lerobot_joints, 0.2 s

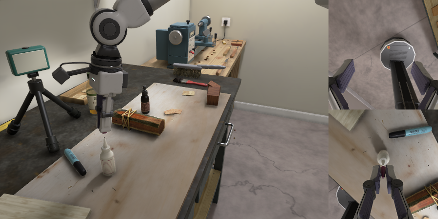R joints 108 17 46 -3 -51 -15, 743 -429 147, 17 0 -98, 0 -100 0, 10. L joints 149 0 96 0 -53 0, 563 247 333, 0 0 -100, 0 -100 0, 96. Torso joints 795. Camera 881 55 440, -47 -75 -47, -84 54 -1
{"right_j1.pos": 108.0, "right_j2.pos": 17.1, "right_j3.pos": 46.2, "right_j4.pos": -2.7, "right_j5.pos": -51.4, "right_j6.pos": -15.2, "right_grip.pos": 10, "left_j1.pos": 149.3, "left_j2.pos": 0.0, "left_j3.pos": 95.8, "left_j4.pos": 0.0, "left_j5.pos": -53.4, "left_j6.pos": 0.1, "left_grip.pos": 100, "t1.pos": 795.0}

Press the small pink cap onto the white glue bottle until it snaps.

{"right_j1.pos": 106.0, "right_j2.pos": 16.8, "right_j3.pos": 44.6, "right_j4.pos": -2.0, "right_j5.pos": -50.9, "right_j6.pos": -15.5, "right_grip.pos": 0, "left_j1.pos": 149.3, "left_j2.pos": 0.0, "left_j3.pos": 95.8, "left_j4.pos": 0.0, "left_j5.pos": -53.4, "left_j6.pos": 0.1, "left_grip.pos": 100, "t1.pos": 795.0}
